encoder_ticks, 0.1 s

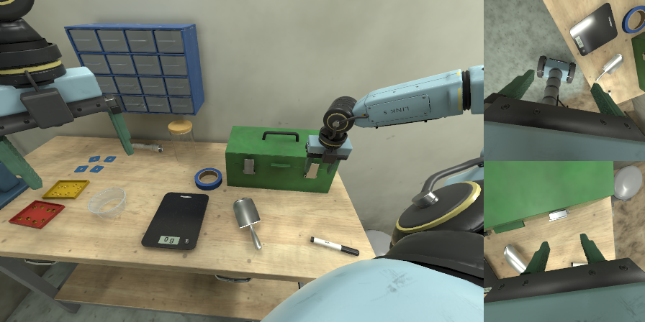R joints 22 107 -48 112 -94 56 -117, 301 -560 1070, 13 -13 -98, -73 -68 -1, 60. L joints 112 7 -89 81 111 -97 75, 420 -29 1300, 0 0 -100, 0 -100 0, 110. Torso joints 440. Camera 86 -55 1485, 60 -51 -61, -65 -76 0
2301,3262,1502,3324,977,2688,714,60,3321,2126,1039,2966,3311,943,2906,110,440

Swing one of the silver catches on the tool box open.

2286,3188,1532,3232,960,2711,662,57,3322,2129,1039,2971,3311,943,2908,110,440
